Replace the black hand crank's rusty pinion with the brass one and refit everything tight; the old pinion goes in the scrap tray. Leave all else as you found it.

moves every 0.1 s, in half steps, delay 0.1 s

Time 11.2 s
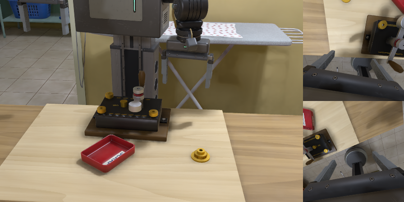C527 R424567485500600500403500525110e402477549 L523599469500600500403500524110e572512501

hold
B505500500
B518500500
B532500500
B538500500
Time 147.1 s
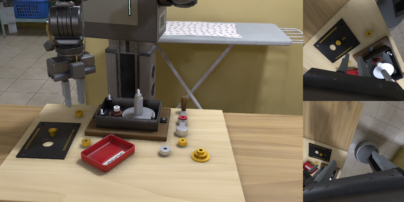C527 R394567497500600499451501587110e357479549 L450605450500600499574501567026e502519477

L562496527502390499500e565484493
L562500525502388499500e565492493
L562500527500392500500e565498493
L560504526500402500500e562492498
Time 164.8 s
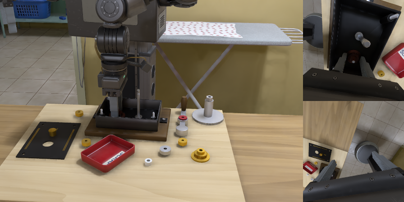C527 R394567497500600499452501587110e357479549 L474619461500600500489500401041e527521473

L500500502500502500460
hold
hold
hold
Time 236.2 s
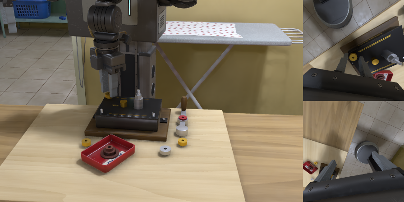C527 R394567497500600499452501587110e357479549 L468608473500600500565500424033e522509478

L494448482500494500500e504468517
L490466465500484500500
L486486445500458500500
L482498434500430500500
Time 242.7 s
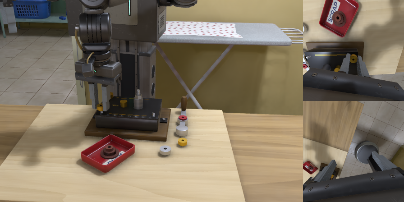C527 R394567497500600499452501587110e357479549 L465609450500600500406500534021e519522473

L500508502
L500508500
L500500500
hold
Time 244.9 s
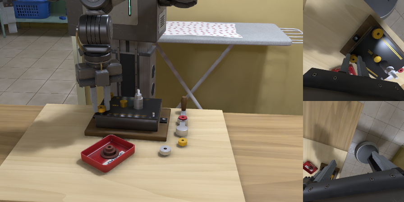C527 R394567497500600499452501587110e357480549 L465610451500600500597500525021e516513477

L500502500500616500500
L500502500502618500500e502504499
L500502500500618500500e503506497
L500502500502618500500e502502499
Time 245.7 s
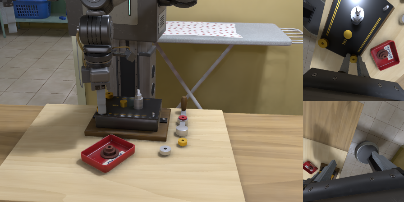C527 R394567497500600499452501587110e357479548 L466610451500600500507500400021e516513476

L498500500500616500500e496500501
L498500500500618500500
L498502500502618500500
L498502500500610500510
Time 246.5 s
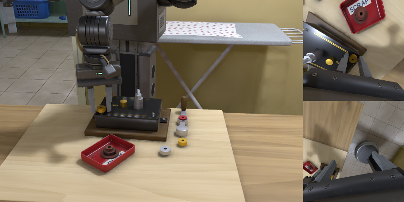C527 R394567497500600499452501587110e357480549 L465611450500600500403500477030e513510479

L501498502500454500500
L499498504500410500500
L498498501500390500500
L500500500500386500500
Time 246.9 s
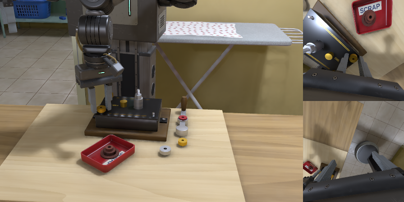C527 R394567497500600499452501587110e357480549 L465610451500600500416500446030e514512477

L500502500500386500500
L502502500500386500500
L500500500500386500500
L500500500500386500500e506516493
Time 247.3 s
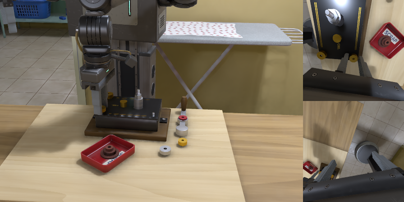C527 R394567497500600499452501587110e357480549 L465611450500600500485500401030e517517475

L500502500500386500500
L500500500500386500500
L500500500500386500500e503510497
L500502500500386500500
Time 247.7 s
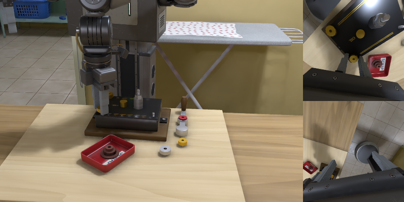C527 R394567497500600499452501587110e357479549 L465611450500600500564500423030e519522473

L500500502500386500500e498500500
L500500502500386500500e498496501
L500500500500386500500e498496501
L500500500500386500500e500502500
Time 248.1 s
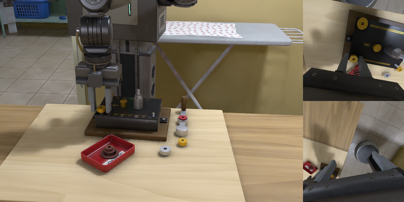C527 R394567497500600499452501587110e357479548 L465611450500600500600500497030e519522473

L500498500500386500500e498496501
L500500500500386500500
L500500500500386500500e498500500
L502500500500386500500e498500500
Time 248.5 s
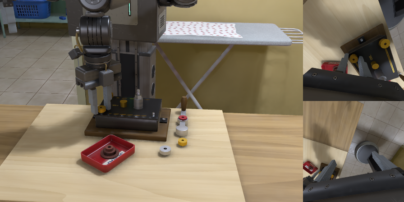C527 R394567497500600499452501587110e357479549 L465611450500600499568501573030e519522473

L500498500500386500500e498494501
L500500500500384500500e500502500
L500500500500386500500e498496501
L500500500502386500500e500500500
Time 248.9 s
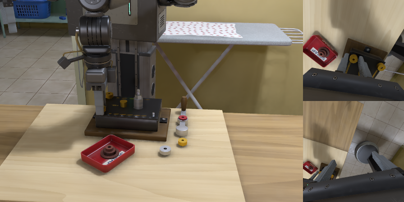C527 R394567497500600499452501587110e357479548 L465611450500600499490501600030e519522473

L500498502500386500500e500496502
L501500502500386500500e500502500
L500500500500386500500
L500500500500392500470
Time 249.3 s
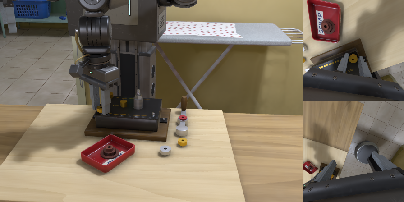C527 R394567497500600499452501587110e357480549 L465611451500600500419501559030e519522473

L500502500500432500500
L500500500500476500500
hold
hold
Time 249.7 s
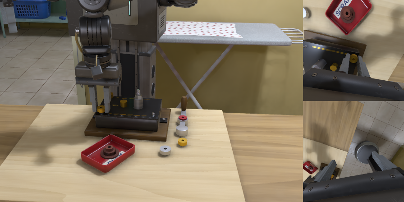C527 R394567497500600499452501587110e357480549 L465611451501600500401501511022e519525472

hold
L500500500500548500500e499486504
L498500500500594500500
L498500500500614500500e494474509
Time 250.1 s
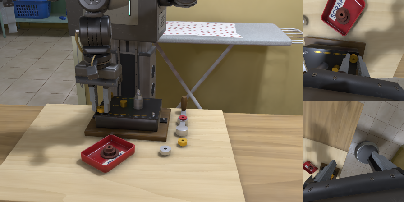C527 R394567497500600499452501587110e357479549 L465611451501600500406501534022e519524472

L498500500500614500500
L498500500500614500500
L498500500502614500500e494476509
L498500500502614500500
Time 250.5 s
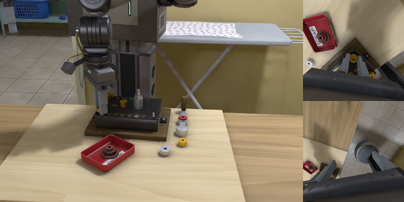C527 R394567497500600499452501587110e357480549 L465611450500600499463501593022e518519474

L498500500500614500500
L498500500500614500500
L498500500500614500500
L498500500500614500500e499492504
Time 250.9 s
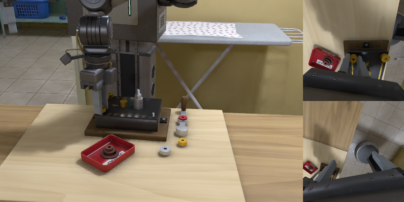C527 R394567497500600499452501587110e357479548 L465611450500600499545500589022e516515476

L498500500500614500500e504502499
L498500500502614500500
L498500501502614500500e498498501
L498500501500614500500e502504499
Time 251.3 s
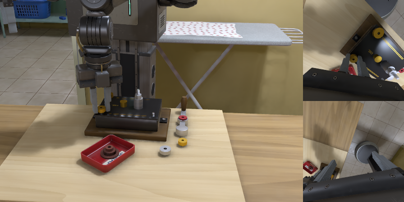C527 R394567497500600499452501587110e357479549 L465611450500600500597500525022e516513476

L498500501500614500500
L498500501500614500500e500504498
L498500501500616500500
L500500500500614500500e500500500
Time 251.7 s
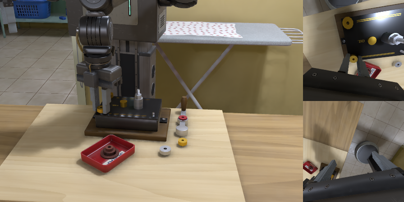C527 R394567497500600499452501587110e357479549 L465611450500600500583500444022e516514476

L500500500500614500500e502504499
L500500500500614500500
L500500500500612500500e500502498
L498500500500614500500
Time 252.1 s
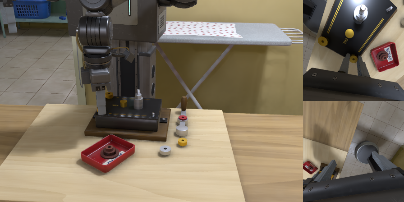C527 R394567497500600499452501587110e357480549 L465611450500600500523500403022e515513477

L500500500500616500500e500504498
L500500500500614500500
L500500500500612500500e500500500
L500500500500614500500
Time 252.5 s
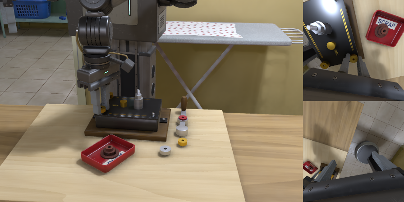C527 R394567497500600499452501587110e357479548 L465611450500600500434500425022e515513477

L500500500502608500510
L500500500500568500507
L500500500500524500500
hold
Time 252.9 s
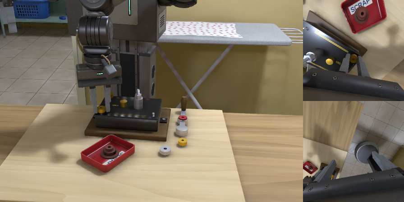C527 R394567497500600499452501587110e357479548 L465611451500600500403500475022e514511478

hold
hold
L500500500500492500500
L500500500500452500500
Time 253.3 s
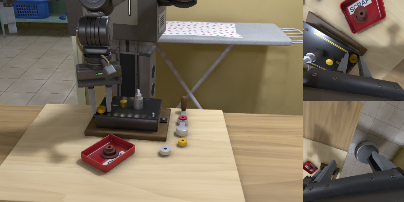C527 R394567497500600499452501587110e357479548 L465611450500600500403500476029e514511478

L500500500500410500500
L500500500500390500500
L500500500500386500500
L500500500500386500500
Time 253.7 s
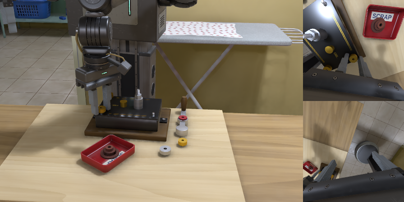C527 R394567497500600499452501587110e357479548 L465611450500600500437500422029e516515476

L500500502500386500500
L500500502500386500500
L500500500500386500500
L500500500500386500500e505516495
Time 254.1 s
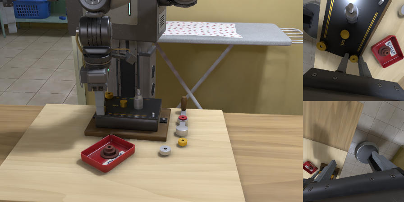C527 R394567497500600499452501587110e357479548 L465611451500600500516500401029e518520474

L500500500500386500500e500502500
L500498500500386500500
L500498502500386500500e498500500
L500500500500386500500e498496501
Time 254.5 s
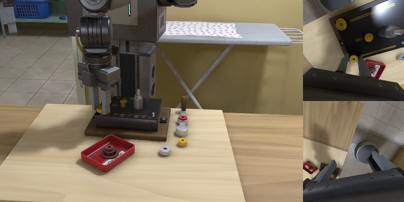C527 R394567497500600499452501587110e357480549 L465611451499600500585501447029e519523473

L500500500500386500500e498494501
L500500500500386500500e500500500
L500500500500388500500e498496501
L500500500500384500500
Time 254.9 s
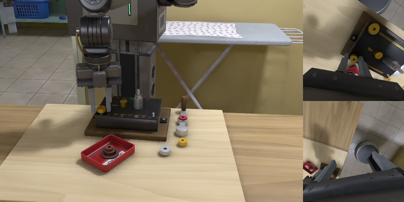C527 R394567497500600499452501587110e357479549 L465611450500600500596501529029e519522473

L500498500500386500500e498500500
L502500500500386500500
L502500500500386500500e498496501
L500502500502384500500
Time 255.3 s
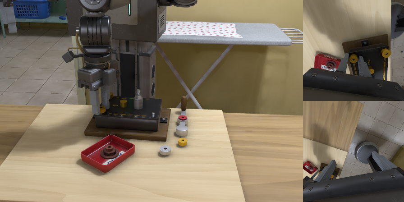C527 R394567497500600499452501587110e357479548 L465611450500600499552501586029e519523473

L500500500500386500500e496496501
L500500500500386500500e496496501
L500498502500386500500e498496501
L500500502500386500500e500502500
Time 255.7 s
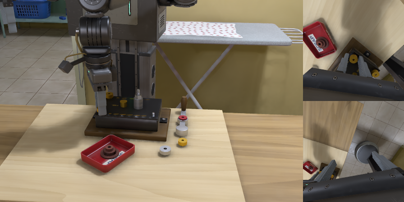C527 R394567497500600499452501587110e357479548 L465611450500600499459501591029e519522473

L500500500500386500500e500506498
L500500500500388500500e500500500
L502500500500394500471
L502500500500432500500
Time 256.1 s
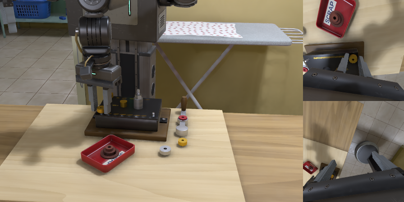C527 R394567497500600499452501587110e357479549 L465611450501600500405501531029e519523473

L500500500
hold
hold
L500500500500500500500
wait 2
L500500500500546500500
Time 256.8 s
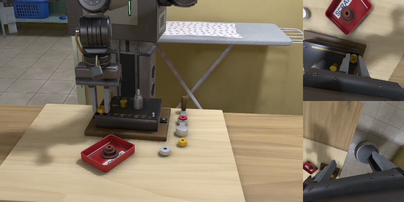C527 R394567497500600499452501587110e357479548 L465611450501600500401501511022e519524472

L500500500500594500500e494478507
L500500500500612500500
L500500500500612500500
L500500500502614500500e491474510
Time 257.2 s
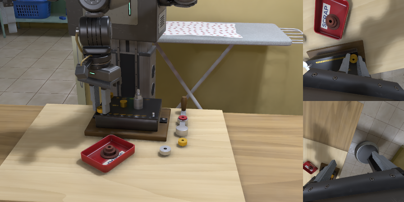C527 R394567497500600499452501587110e357479548 L465611450500600499415501552022e518521473

L500500500502616500500
L500500500500616500500
L500500500500614500500
L500500500500614500500
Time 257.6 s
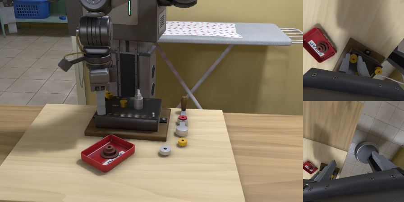C527 R394567497500600499452501587110e357479549 L465611450500600500494500600022e517516475

L500500500500614500500e495490505
L498500500500614500500e500502500
L498500500500608500500
L498500500500582500500e500502498
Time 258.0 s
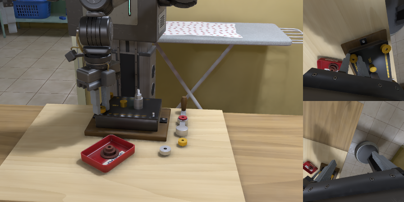C527 R394567497500600499452501587110e357480549 L465611450500600500571500571022e516514476

L498500500500554500500
L500500500500540500500
L500500500500538500500
L498500500500538500500
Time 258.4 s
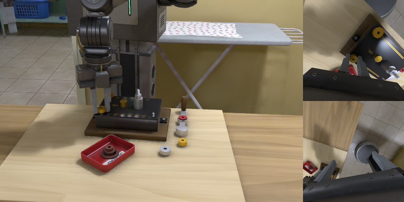C527 R394567497500600499451501587110e357479548 L465611451500600500595500530022e516513476

L498500500500542500500e503508497
L498500500500568500500
L498500500500598500500e502506499
L498500500500612500500
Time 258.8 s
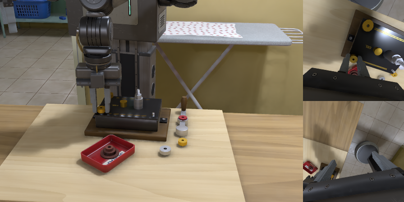C527 R394567497500600499452501587110e357479548 L465611451500600500600500493022e515513476

L498500500500614500500e500500500
L498500500500614500500
L498500500500614500500e502502499
L498500500500614502500e505506497
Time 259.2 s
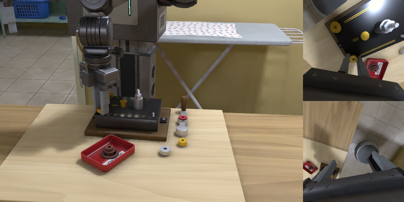C527 R394567497500600499452501587110e357479549 L465611450500600500561500421022e515513477

L498500500500614502500e504502499
L498500500500614500500e500502500
L498500500500614500500
L498500500500616500500e500500500
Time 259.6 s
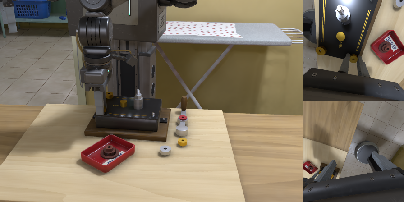C527 R394567497500600499452501587110e357480549 L465611450500600500482500402022e515514476

L498500501500616500500
L498500501502614500500
L500500502502606500510
L500500500500566500508
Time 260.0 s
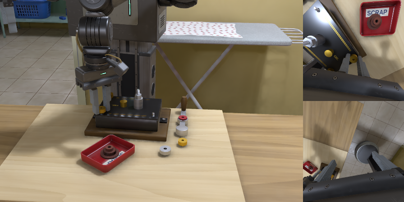C527 R394567497500600499452501587110e357479549 L465611450500600500414500450022e514512477

L500500500500524500500
hold
L502498500500492500500
L500498500500452500500
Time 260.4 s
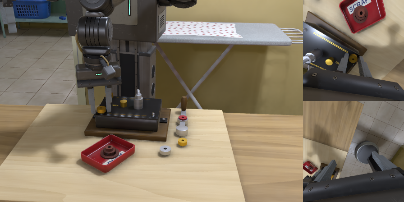C527 R394567497500600499452501587110e357479549 L465611450500600500403500477030e513510478

L500500502500410500500
L500502500500390500500
L500500498500386500500
L500500500500386500500
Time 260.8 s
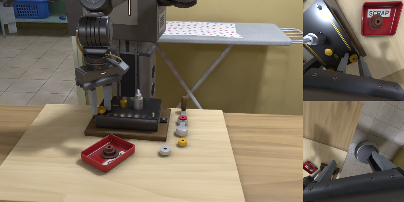C527 R394567497500600499452501587110e357479549 L465611451500600500429500430030e515514476

L500500500500386500500
L500500502500386500500
L500500500500386500500
L500500500500386500500
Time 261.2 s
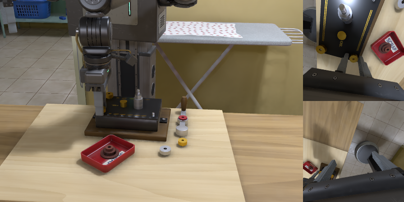C527 R394567497500600499452501587110e357479549 L465611451500600500506500400030e518519474

L502500500500388500500e505514495
L500500500500386500500e500500500
L500500500500386500500e496496501
L500498502500386500500e496496501
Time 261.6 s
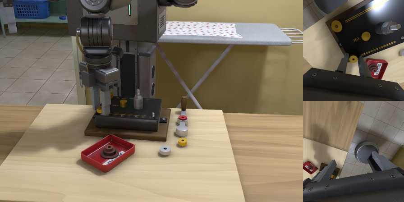C527 R394567497500600499452501587110e357479549 L465611450499600500579500439030e519522473

L500498502500386500500
L500500500500386500500e498500500
L500502498500386500500e498498501
L500500500500386500500e498496501
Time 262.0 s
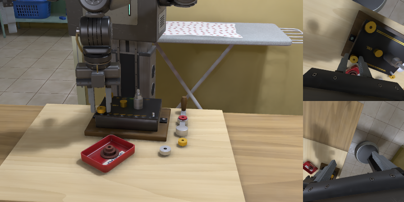C527 R394567497500600499452501587110e357479548 L465611451499600500598501518030e519522473

L500498502500386500500e500500500
L500498500500386500500e498500500
L502500500500386500500e498502500
L500500500500386500500e498498501
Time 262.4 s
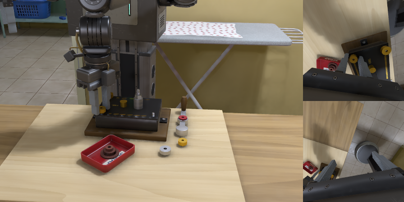C527 R394567497500600499452501587110e357479548 L465611451500600499551501586030e519522473

L500500500500386500500e498502500
L500500500500388500500e500500500
L500500500500394500470
L500500500500434500500e500506498
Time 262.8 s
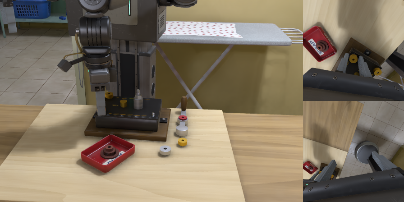C527 R394567497500600499452501587110e357479549 L465611450500600499469501595030e519522473

L502500500502476500500
hold
hold
hold
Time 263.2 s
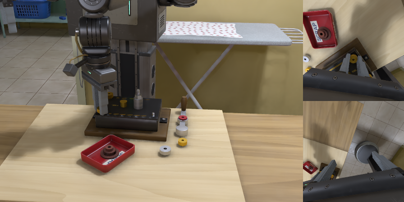C527 R394567497500600499452501587110e357479548 L465611450500600500442500582021e519523473

L500500502500548500500
L500500502500594500500e494480507
L500500502500612500500
L500500500500612500500
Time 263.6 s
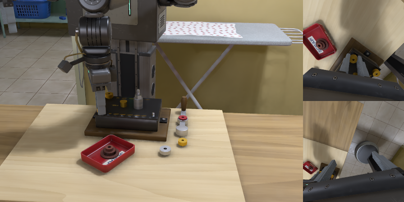C527 R394567497500600499452501587110e357479548 L465611450500600500473501596021e518521473

L502500500500614500500e491474510
L500500500500614500500
L500500500500616500500
L500500500500614500500
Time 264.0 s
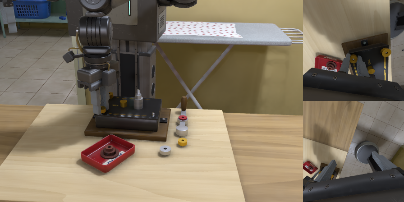C527 R394567497500600499452501587110e357480549 L465611451500600499563501578021e517516475

L500500498500614500500e495490505
L500500498500614500500e500500500
L500500498500614500500
L499500498500614500500e498502500
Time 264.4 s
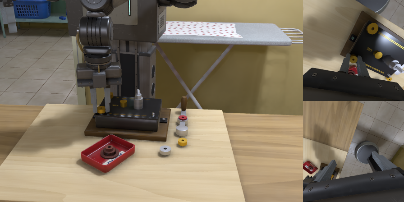C527 R394567497500600499452501587110e357480549 L465611451500600500600500505021e516514476

L499500498500614500500
L499500498500614500500e499504498
L500500500500486500500e502502499
hold
